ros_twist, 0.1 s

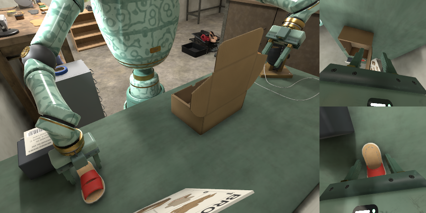R 481 -470 13, -1 0 -100, -6 100 0, 70. L 553 255 179, 2 -61 -79, 100 5 -1, 51. Base. Camera 873 -437 502, -66 41 -63, 55 83 -5

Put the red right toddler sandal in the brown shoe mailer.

right_twist: {linear: {x: 0.000, y: 0.000, z: 0.000}, angular: {x: 0.00, y: 0.00, z: 0.00}}
right_gripper: {position: 0.030}
left_twist: {linear: {x: 0.000, y: 0.000, z: 0.000}, angular: {x: 0.00, y: 0.00, z: 0.00}}
left_gripper: {position: 0.051}
cmd_vel: {linear: {x: 0.000, y: 0.000}, angular: {z: 0.00}}
